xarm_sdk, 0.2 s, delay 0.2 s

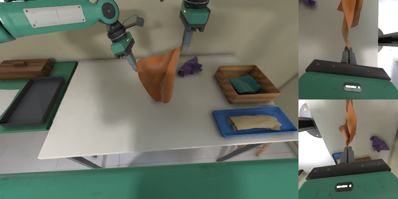R 540 -151 333, 0 0 -100, 100 1 0, 2. L 567 36 232, -15 -36 -92, -97 22 7, 2. Head -3 53. Camera 130 -4 573, 60 -3 -80, -5 -100 0
right.set_servo_cartesian([539.5, -150.9, 333.1, -179.7, 0.0, 90.4])
right.set_gripper_position(15)
left.set_servo_cartesian([567.0, 36.0, 232.4, 175.5, -22.8, -100.8])
left.set_gripper_position(15)
head.move(-2.8, 52.9)

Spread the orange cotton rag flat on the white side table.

right.set_servo_cartesian([538.3, -158.6, 304.7, -179.8, 0.0, 90.4])
right.set_gripper_position(12)
left.set_servo_cartesian([552.3, 55.1, 262.5, 177.9, -9.2, -94.4])
left.set_gripper_position(0)
